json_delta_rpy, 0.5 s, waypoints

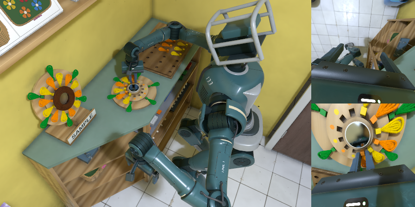R 505 -91 840, 1 1 -100, 94 34 1, 15. L 309 445 935, 0 -1 -100, 91 -40 0, 110. Base. Camera 192 827 1840, 12 -61 -78, -97 -23 3

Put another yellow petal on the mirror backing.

{"right": {"position": {"x": -0.1, "y": -0.3, "z": 19.2}, "rotation": {"roll": 0.1, "pitch": 0.0, "yaw": 0.0}, "grip": 0.18}, "left": {"position": {"x": 0.0, "y": 0.0, "z": 0.1}}, "base": {"forward": -0.1, "left": 0.0, "turn_left": 0.0}}
